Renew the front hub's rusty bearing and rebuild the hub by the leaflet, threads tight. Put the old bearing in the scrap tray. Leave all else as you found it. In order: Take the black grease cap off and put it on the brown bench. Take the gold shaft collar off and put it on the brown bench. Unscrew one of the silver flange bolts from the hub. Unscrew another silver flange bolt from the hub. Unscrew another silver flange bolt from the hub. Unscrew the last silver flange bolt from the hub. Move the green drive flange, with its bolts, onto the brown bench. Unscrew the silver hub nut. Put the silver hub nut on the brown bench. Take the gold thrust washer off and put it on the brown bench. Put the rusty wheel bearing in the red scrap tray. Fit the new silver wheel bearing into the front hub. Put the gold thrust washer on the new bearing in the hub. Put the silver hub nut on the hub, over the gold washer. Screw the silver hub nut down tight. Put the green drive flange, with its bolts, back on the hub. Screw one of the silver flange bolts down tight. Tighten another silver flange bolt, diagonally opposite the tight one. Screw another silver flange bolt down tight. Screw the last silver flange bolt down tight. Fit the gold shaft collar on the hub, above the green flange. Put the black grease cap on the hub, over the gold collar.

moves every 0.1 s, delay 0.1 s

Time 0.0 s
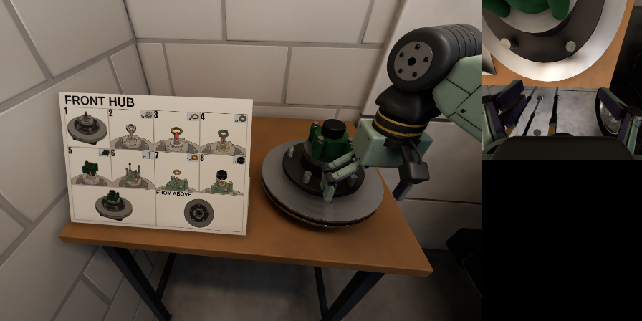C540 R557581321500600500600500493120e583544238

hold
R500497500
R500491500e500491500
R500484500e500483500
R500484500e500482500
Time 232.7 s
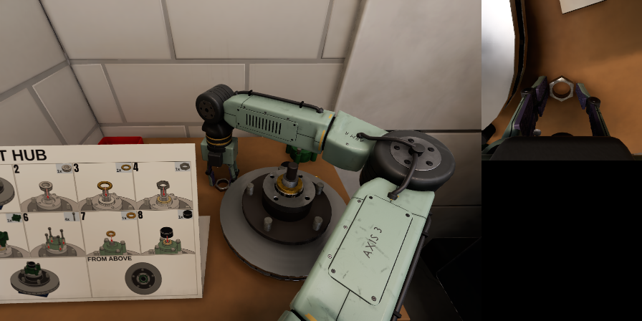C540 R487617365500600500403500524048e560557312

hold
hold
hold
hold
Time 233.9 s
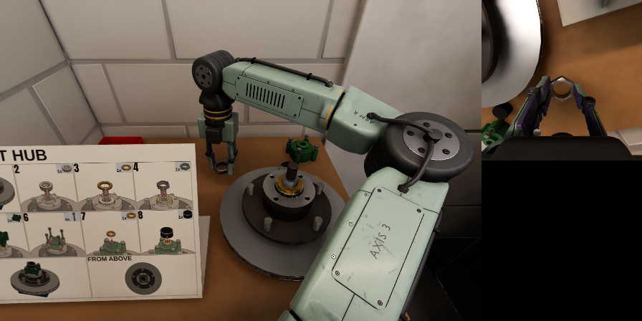C540 R488597365500600500403500524040e558549309

R511446490e500477486
R517447486e503478482
R523453480e509482477
R528460475499501500500e514486474
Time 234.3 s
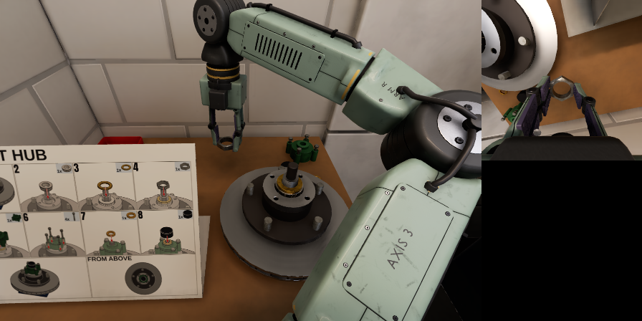C540 R493574360500600501403500525040e558539303

R533468471e519491469
R538475467e523496466
R541482464e526502462
R541489463e526506461
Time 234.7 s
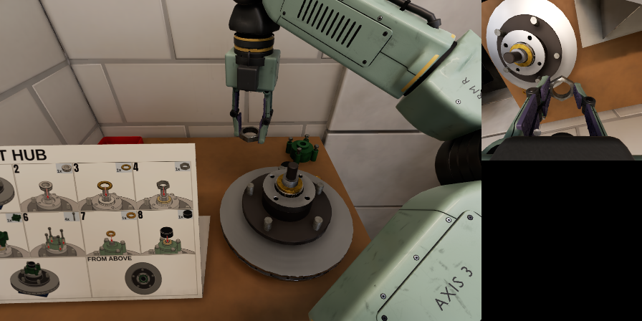C540 R508561347499600501403499526040e566535290

R540497465499501499500e525511462
R536502469e523513466
R525511478e518515475
R515517487499500500500e513514485
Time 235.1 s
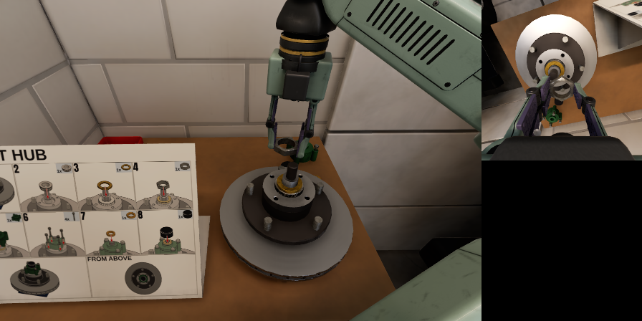C540 R523560333500600501404500527040e576539275

R506514495
hold
R500501500
hold
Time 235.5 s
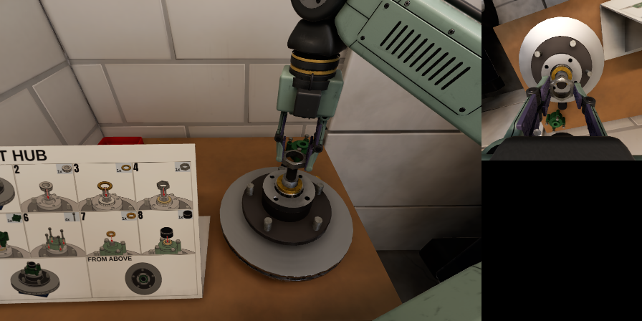C540 R525564331500600500404500526040e580543271

hold
R500513499500492500500e502500492
R500525498500485500500e505506491
R501524499500481500500e506511496
R500515500500481501500e504508498
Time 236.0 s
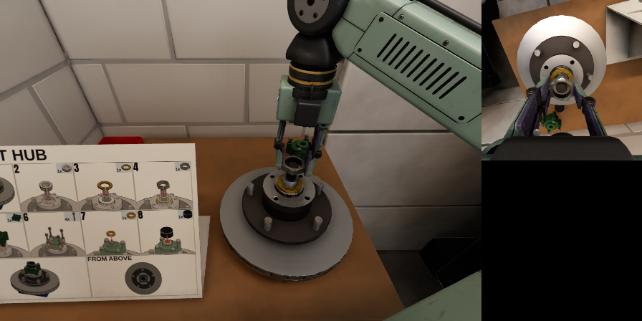C540 R525569331500600500401500516040e581543269

R500508500500481500500e501501497
R500505500500481500500e502503499
R500504500500481500500e503508504
R500505500500483500500e503511506
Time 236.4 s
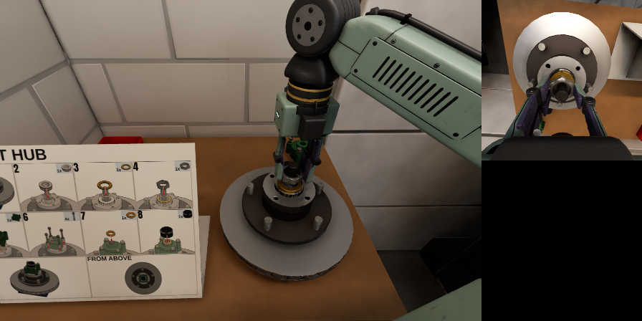C540 R526574331500600500401500488040e582546268

R500505500500489500500
R500504500500496500500
hold
R500501500
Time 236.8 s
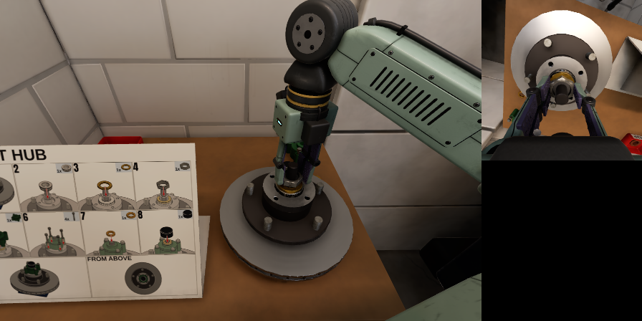C540 R526576331500600500404500472040e583549270

hold
hold
R500501500500522500500e498488491
R499501501500544500500e494475483
R499501501500554500500
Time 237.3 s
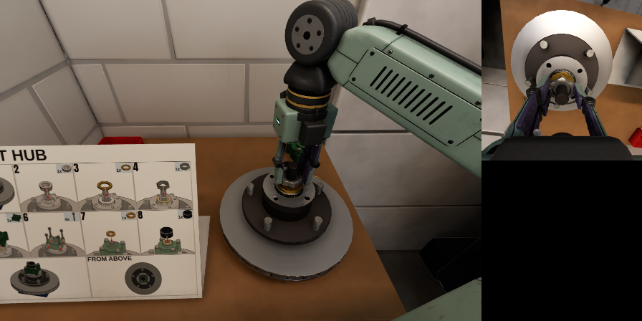C540 R526576331500600500400500492040e582548269

R500501501500555500500e495485490
R500501501500555500500e499497498
R500500501500555500500e501502501
R500500501500555500500e500500500
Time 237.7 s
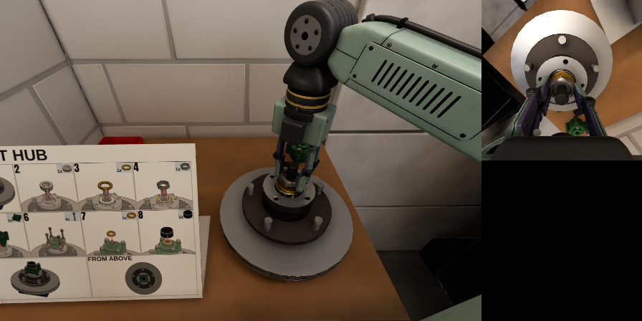C540 R525576331500600500424500565040e581541264

R500501501500555500500e500499499
R500501500500555500500e500501501
R501501500500555500500e501502501
R501501500500555500500e500500500
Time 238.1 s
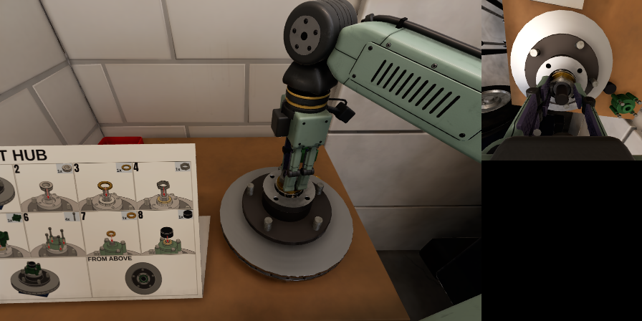C540 R525576331500600500495500600040e580541264

R501501500500554500500e500500499
R501501500500555500500e500502501
R501501499500555500500e501503501
R501501499500556500500e500500499
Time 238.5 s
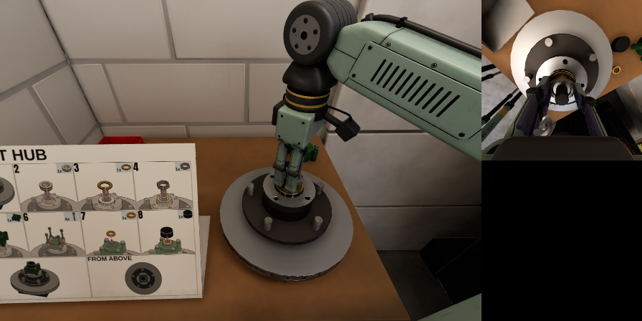C540 R525576331500600500567500574040e580541264

R501501499500555500500e500499498
R500501499500554500500e501501500
R500501499500555500500e501502501
R500501499500556500500e500500499
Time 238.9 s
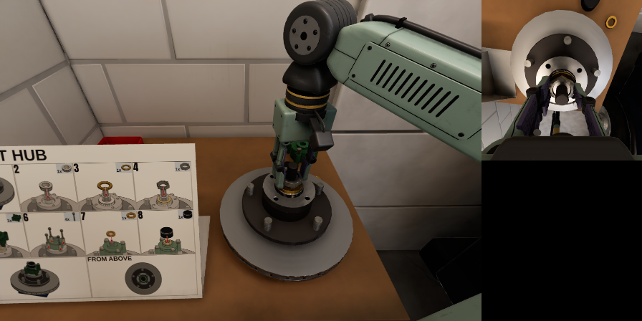C540 R525576331500600500600500504040e580541264

R500501499500555500500e500500498
R500500499500555500500e501502500
R499500499500554500500e501501500
R499500499500554500500e501500499
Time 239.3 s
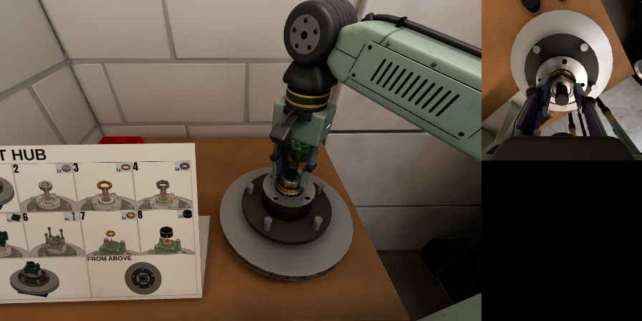C540 R526576331500600500572500431040e580540264

R499500499500551500500e501501499
R499500499500533500500
hold
R499500499500502500500
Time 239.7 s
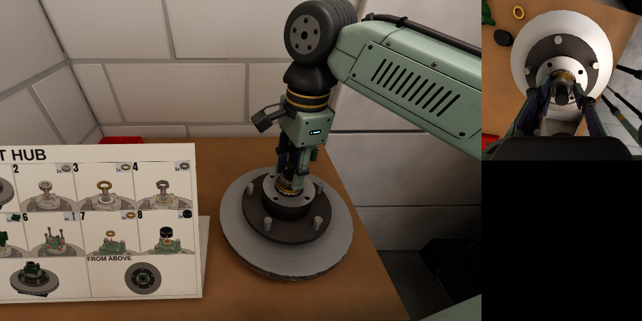C540 R526576331500600500522500402040e580540264

hold
hold
R499501499500494500514
R499501499500487500500
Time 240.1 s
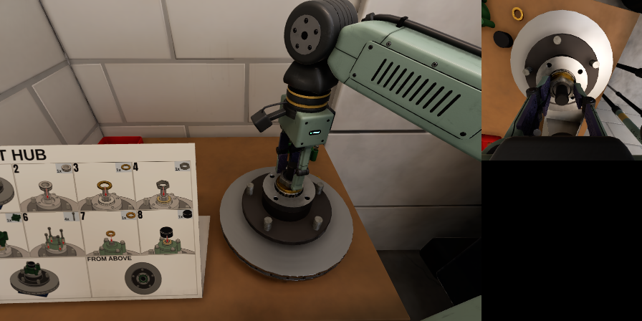C540 R526576331500600500521500402040e580540264

R499500499500470500500
R500500500500454500500e505517512
R500500501500446500500e503511508
R500500500500445500500e501503503
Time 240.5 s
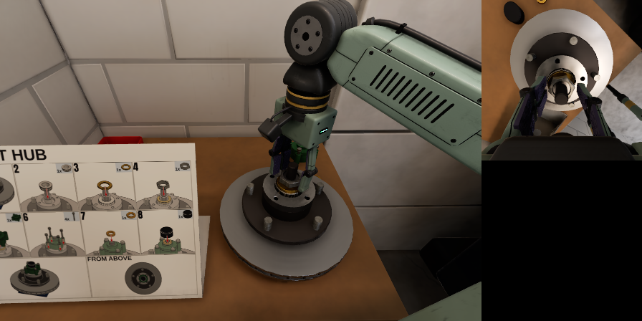C540 R525576331500600500566500425054e582546267

R500500500500446500500e500499499
R500500500500446500500e499497498
R500500500500445500500e500503502
R500500500500444500500e501503502
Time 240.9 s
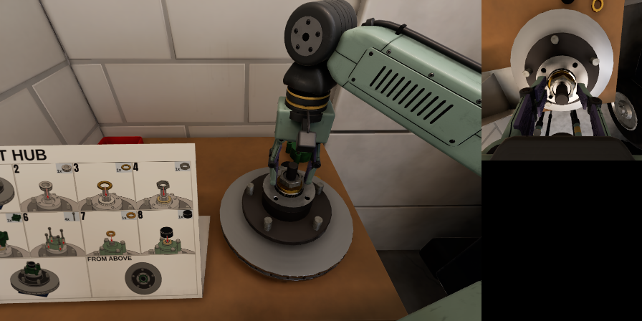C540 R525576331500600500600500494054e582546268

R500500500500445500500e500500500
R500500500500445500500e500499500
R500500500500446500500e500501501
R500500500500446500500e500499499
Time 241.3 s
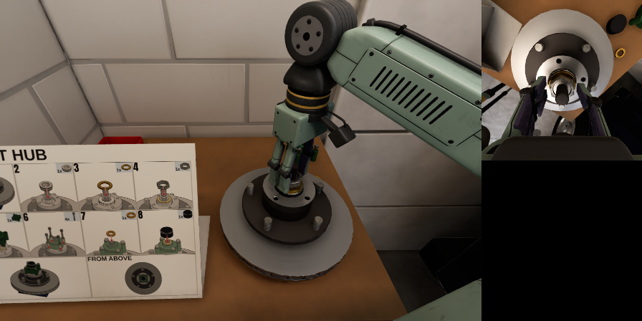C540 R525576331500600500574500568054e582547268

R500500500500445500500e499497498
R500500500501445500500e500500500
R500500500501445500500e501501499
R500500500500446500500e500498499
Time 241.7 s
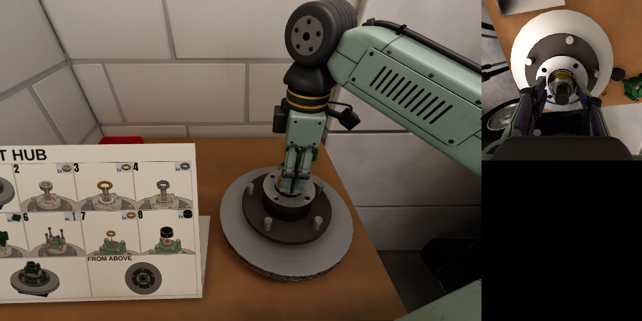C540 R525576331500600500503500600054e582547268

R500500500500445500500e499497499
R500500500500445500500e500500500
R500500500500446500500e500501500
R500500500500448500474e499497498
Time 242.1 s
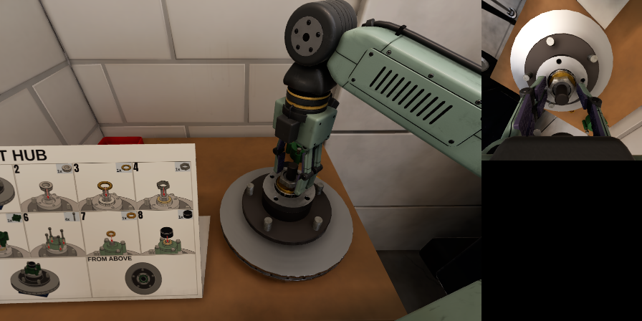C540 R525577331500600500430500572054e582547268

R500500500500462500500e500498498
R500500500500482500500
R500500500500513500500e498491493
R500500500500541500500
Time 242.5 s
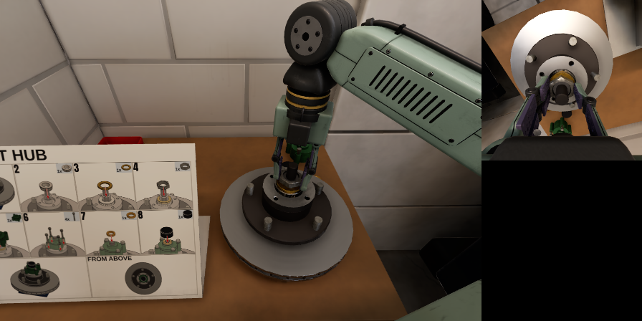C540 R525576331500600499407500536041e582546268

R500500500500555500500e495485489
R500500500500557500500e499496497
R500500500500559500500e500500500
R500500500500559500500e499498499
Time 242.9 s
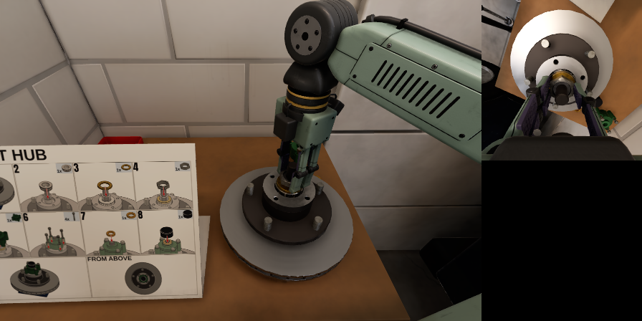C540 R525577331500600500459500591040e581541264

R500500500500557500500e499497498
R500500500500558500500e500499499
R500500500500558500500e500500500
R500500500500558500500e501504503
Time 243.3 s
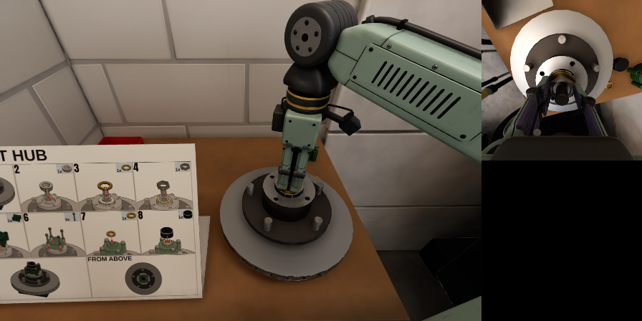C540 R525577331500600500541500591040e581541263

R500500500500557500500e500501501
R500500499499558500500e499498499
R500500499499557500500e500499500
R500500499499558500500e500501501
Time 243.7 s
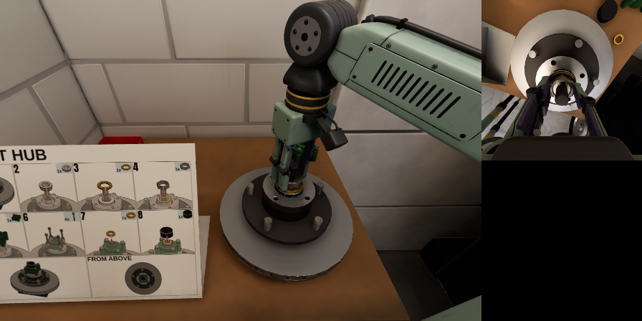C540 R525577331500600500595500530040e580541264

R500500499499557500500e499498499
R500500499499558500500e500500500
R500500499500557500500e501502501
R500500499500558500500e501503502
